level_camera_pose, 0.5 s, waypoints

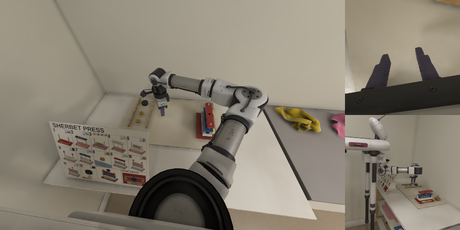R -63 526 474, 0 100 0, -28 0 96, 45. Base. Head 7 50. Camera 1460, 0 77 64, 100 0 0
R484632369500600500472500596045 B500500500 E500500

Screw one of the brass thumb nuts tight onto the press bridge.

R458639371500600500415500552045
